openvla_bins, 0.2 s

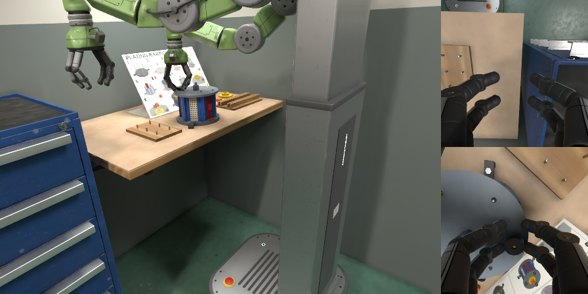R -171 -247 1178, 3 92 39, -100 3 2, 17, tips 18 -17 146, 18 17 147, -18 20 146, -18 -22 147. L -364 -187 829, 4 91 40, -63 33 -70, 39, tips 18 27 146, 18 -28 146, -18 -28 147, -18 28 147. Base. Camera 1179, -4 -92 -40

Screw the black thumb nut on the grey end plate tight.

128 128 128 128 128 128 46 128 126 128 128 129 128 128 130 128 128 126 128 128 128 128 128 128 128 79 128 128 128 128 128 128 128 128 128 128 128 128 128 128 128
